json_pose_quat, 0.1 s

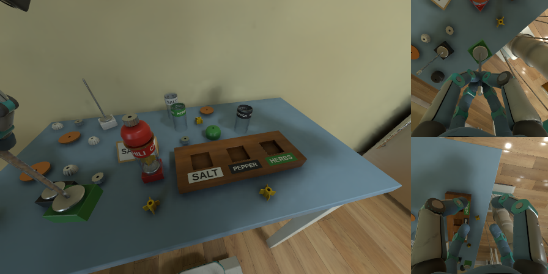R 296 -413 1124, -1 0 -100, -80 59 1, 49, tips 0 -31 123, 31 0 123, 0 31 123, -31 0 123. L 293 162 1044, 0 0 -100, 0 -100 0, 0, tips 0 8 123, 6 0 123, 0 -6 123, -7 0 123. Base. Head -13 42. Camera 158 -18 1132, 73 -16 -67, -22 -98 0
{"right": {"position": [0.296, -0.413, 1.124], "rotation": [0.005, 0.450, -0.893, -0.003], "gripper": 0.049, "thumb": [0.000, -0.031, 0.123], "index": [0.031, 0.000, 0.123], "middle": [0.000, 0.031, 0.123], "ring": [-0.031, 0.000, 0.123]}, "left": {"position": [0.293, 0.162, 1.044], "rotation": [0.001, 1.000, 0.001, 0.001], "gripper": 0.000, "thumb": [0.000, 0.008, 0.123], "index": [0.006, 0.000, 0.123], "middle": [0.000, -0.006, 0.123], "ring": [-0.007, 0.000, 0.123]}, "base": [0.000, 0.000, 0.000], "head": [-0.221, 0.731]}

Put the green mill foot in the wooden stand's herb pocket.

{"right": {"gripper": 0.050, "index": [0.032, 0.000, 0.123], "middle": [0.000, 0.032, 0.123], "ring": [-0.032, 0.000, 0.123]}, "left": {"position": [0.293, 0.162, 1.096], "rotation": [0.000, 1.000, 0.000, 0.000], "thumb": [0.000, -0.005, 0.115], "index": [-0.012, 0.000, 0.110], "middle": [0.000, 0.013, 0.110], "ring": [0.012, 0.000, 0.110]}, "head": [-0.222, 0.729]}
